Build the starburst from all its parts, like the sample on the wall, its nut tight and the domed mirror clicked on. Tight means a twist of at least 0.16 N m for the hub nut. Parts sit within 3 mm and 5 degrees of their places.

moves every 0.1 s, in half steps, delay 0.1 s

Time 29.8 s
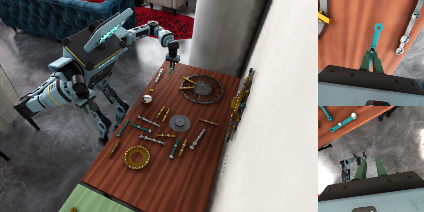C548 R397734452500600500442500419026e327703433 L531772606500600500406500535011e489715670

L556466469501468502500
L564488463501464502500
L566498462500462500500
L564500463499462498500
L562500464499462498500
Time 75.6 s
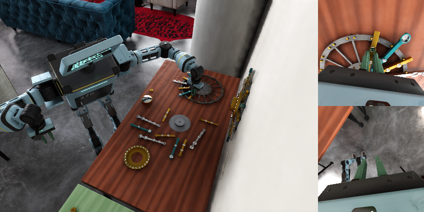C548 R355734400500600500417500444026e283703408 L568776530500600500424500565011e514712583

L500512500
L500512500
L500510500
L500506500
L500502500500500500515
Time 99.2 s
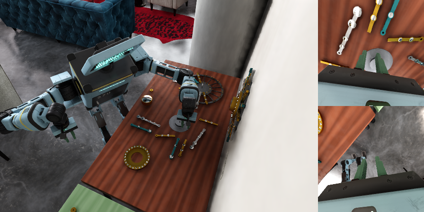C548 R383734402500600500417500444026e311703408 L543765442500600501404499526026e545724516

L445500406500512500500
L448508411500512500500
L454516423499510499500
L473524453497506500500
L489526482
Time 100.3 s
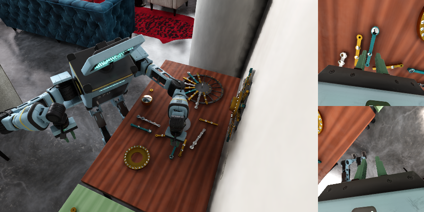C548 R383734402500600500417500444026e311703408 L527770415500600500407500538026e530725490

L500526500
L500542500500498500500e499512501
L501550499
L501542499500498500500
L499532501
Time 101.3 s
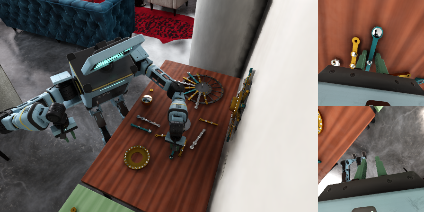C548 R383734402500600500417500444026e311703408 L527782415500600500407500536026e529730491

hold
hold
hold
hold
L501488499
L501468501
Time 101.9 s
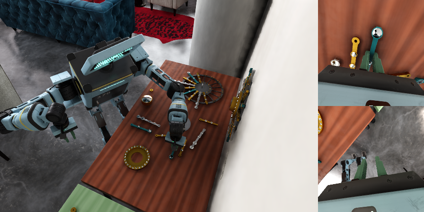C548 R383734402500600500417500444026e311703408 L527782415500600500407500536011e529730491

L503438506
L512420517500496500500
L531432543500490500500
L550458570500484500500
L562484587501480501500e553498581
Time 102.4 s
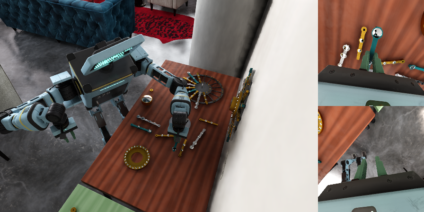C548 R383734402500600500417500444026e311703408 L532766422500600500405500531011e533724495

L564496589501480501500e549498586
L564500589501480501500
L564500589500480500500
L564500589500478500500
L564502589501478501500
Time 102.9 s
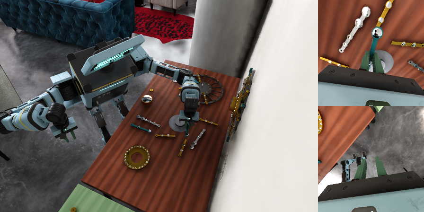C548 R383734402500600500417500444026e311703408 L550765446500600500401500512011e546725518

L564500589501480501500
L564502589500480500500
L566500588500480500500e509486582
L564500589501480501500
L564500589503480500500
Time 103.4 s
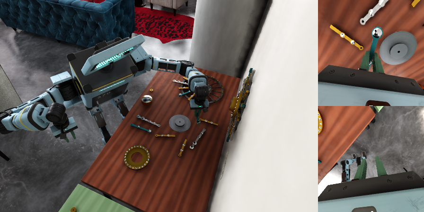C548 R383734402500600500417500444026e311703408 L567765471500600500400500492011e550723542

L564502589501480499500
L566500588500478500500
L564500589500478500500
L564500589500480500500
L564500589500480500500
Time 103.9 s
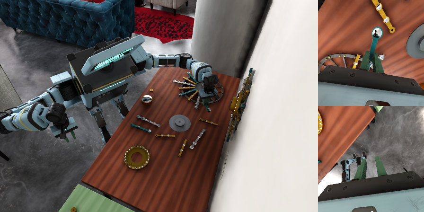C548 R383734402500600500417500444026e311704408 L585765496500600501404500473011e549721560

L564500587500480500500
L563506585501480499500
L554524574501482499500
L542542558500486500500e495496517
L523546532
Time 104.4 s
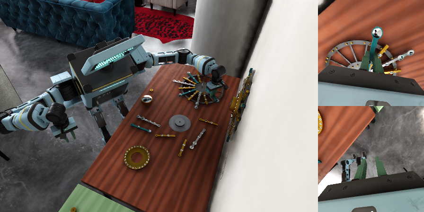C548 R383734402500600500417500444026e311703408 L601768519500600501410500456011e546718571

L507534510
L500520500
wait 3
L500500500
hold
hold
L497506500
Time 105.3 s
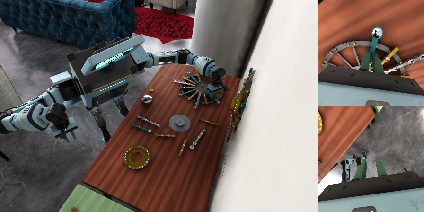C548 R383734402500600500417500444026e311703408 L603775522500600501411500454011e546719572

L497512500500498500500
L497514500
L500512500
L500512500
L499512499
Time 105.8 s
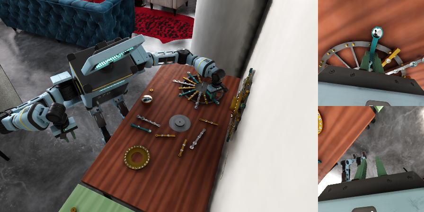C548 R383734402500600500417500444026e311703408 L603777522500600501411500454011e546719572

hold
L500502500500500500515
hold
hold
hold
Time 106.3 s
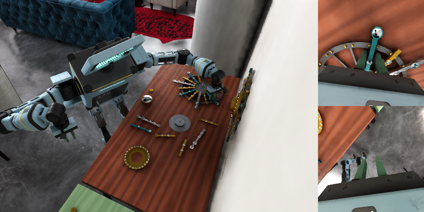C548 R383734402500600500417500444026e311703408 L602779522500600501411500454026e546720572

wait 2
L500488500
L499472499
L497446492500504500500
L491430478500510500500
L480444448500520500500
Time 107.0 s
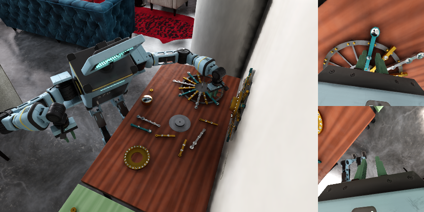C548 R383734402500600500417500444026e311703408 L602770520500600501410500456026e546719572

L470470423500530500500
L464488409500534500500
L462496408500536500500e512508446
L462500408500536500500e510506442
L462500408500536500500e509506437
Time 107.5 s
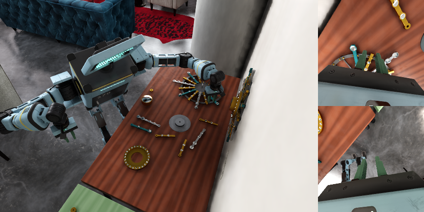C548 R383734402500600500417500444026e311703408 L593764498500600501401500484026e549720561

L462500408500536500500
L462498408500536500500
L464500409500536500500
L464500409500536500500
L462500408499534499500
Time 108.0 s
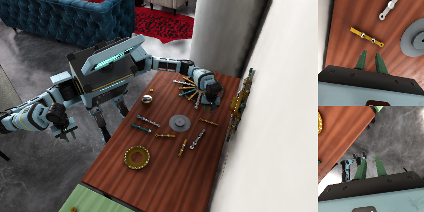C548 R383734402500600500417500444026e311703408 L583765473500600501402499518026e550722542

L462500408499534499500
L464498409500536500500
L462500411500536500500
L464508415499532499500
L472518428499528499500e478494436
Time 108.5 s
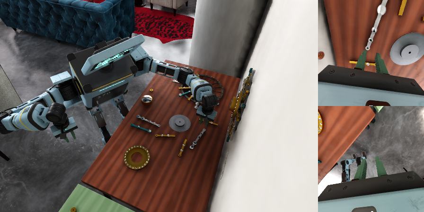C548 R383734402500600500417500444026e311703408 L573765448500600500413499550026e546722519

L483524457500518500500
L494524483
L500518497
hold
hold
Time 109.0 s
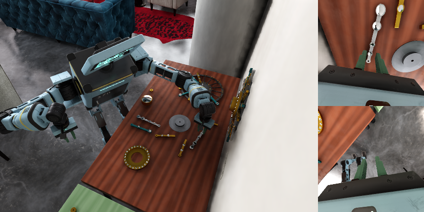C548 R383734402500600500417500444026e311703408 L570770440500600500419499559026e543722510

hold
hold
L499512501
L499524501
L500540500500498500500
L500548500
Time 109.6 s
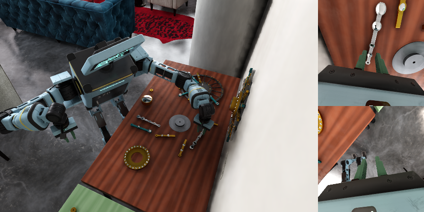C548 R383734402500600500417500444026e311703408 L570774440500600500419500559026e543724510

L500542500
L501528499
L500514500
L500506500
hold
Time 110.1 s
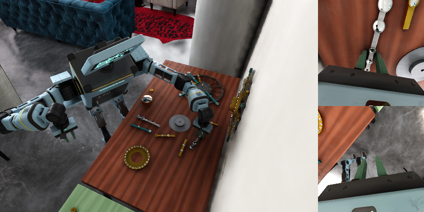C548 R383734402500600500417500444026e311703408 L570782440500600500419500558026e542728510

hold
L500500500500500500474
hold
hold
hold
hold
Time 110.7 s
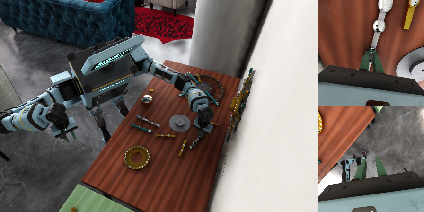C548 R383734402500600500417500444026e311703408 L570782440500600500419500558011e542728510

hold
L500486500
L499470501
L500444503500498500500
L503426511500494500500
L514432532500484500500
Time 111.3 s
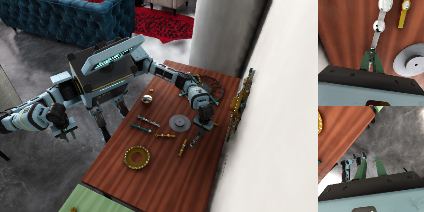C548 R383734402500600500417500444026e311703408 L570773440500600500418500557011e542726511

L525456556500472500500
L531478567500466500500e522490561
L530494568499464501500
L530500568499464501500
L530502568501464501500
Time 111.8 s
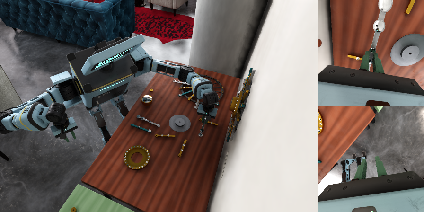C548 R383734402500600500417500444026e311703408 L577765456500600500405500532011e548722524

L530500568501464501500
L530500568500464500500
L531500570500464500500
L530500568501466501500
L531500567500464500500
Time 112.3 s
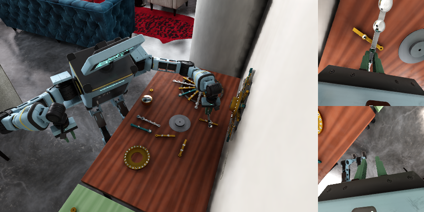C548 R383734402500600500417500444026e311703408 L585765475500600501400500498011e550722540

L531500567500464500500
L530500568500466500500
L530500568500464500500e498488550
L528502567500464500500e496486548
L530500568499464501500
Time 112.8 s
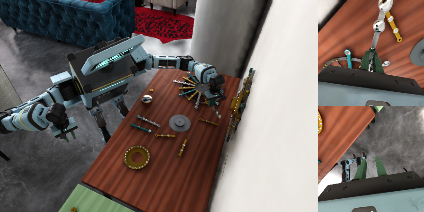C548 R383734402500600500417500444026e311703408 L593765494500600501407501464011e550721554

L530500568500464500500
L531500567500464500500
L531500567500466500500
L530500568500466500500
L530500568500464500500
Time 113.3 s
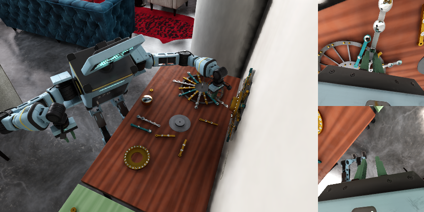C548 R383734402500600500417500444026e311703408 L601765513500600501424500435011e548719565

L530500568500464500500
L530502568500464500500
L531500567500464500500
L531500567500464500500
L530506565501466499500
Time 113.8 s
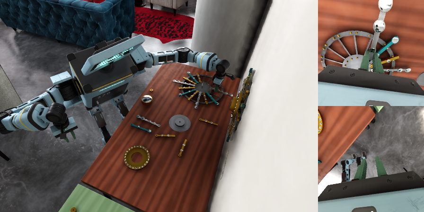C548 R383734402500600500417500444026e311703408 L610765532500600500451500413011e546717572

L525526556501472499500
L519544545500478500500
L510544525500488500500
L503532508500496500500
L500516500
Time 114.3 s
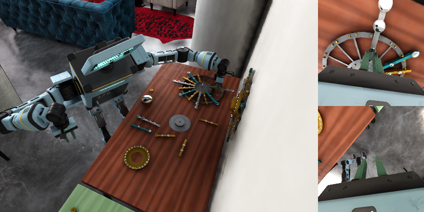C548 R383734402500600500417500444026e311703408 L614773543500600501470501405011e545718575

L500506497
hold
hold
hold
L500506497
L501512496
